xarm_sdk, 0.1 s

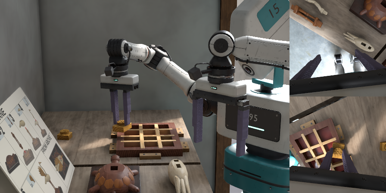R 335 -410 868, -3 2 -100, 35 -94 -3, 32. L 429 98 936, 0 0 -100, 0 -100 0, 128. Base. Camera 1332 816 1342, -65 -72 -24, -74 67 -1
right.set_servo_cartesian([334.6, -409.8, 867.9, -178.1, 1.0, 20.4])
right.set_gripper_position(216)
left.set_servo_cartesian([429.1, 97.8, 936.1, 179.9, 0.0, 0.0])
left.set_gripper_position(850)
base.move(0.0, 0.0, 0.0)

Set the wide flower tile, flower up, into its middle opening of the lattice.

right.set_servo_cartesian([283.1, -398.6, 867.8, -177.3, 2.2, 33.9])
right.set_gripper_position(149)
left.set_servo_cartesian([429.2, 98.3, 936.0, 179.9, -0.1, 0.0])
base.move(-0.1, 0.0, 0.0)
